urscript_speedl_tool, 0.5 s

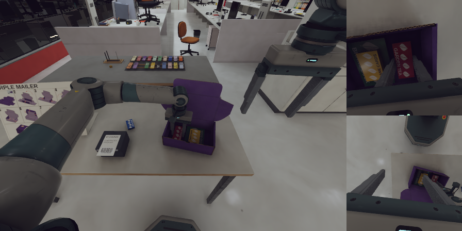R 271 249 274, 0 100 0, -99 0 12, 114. L 26 582 445, 0 100 0, -97 0 24, 48. Base. Head 7 44. Camera 1382, 0 70 71, 100 0 0

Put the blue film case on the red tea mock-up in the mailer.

speedl(in_tool([0.000, 0.000, 0.000, 0.00, 0.00, 0.00]), a=5) # right
rq_move(27) # right
speedl(in_tool([0.000, 0.001, -0.026, 0.00, 0.00, 0.00]), a=5) # left
rq_move(137) # left
set_base([0.000, 0.000, 0.000])
set_head([0.00, 0.00])
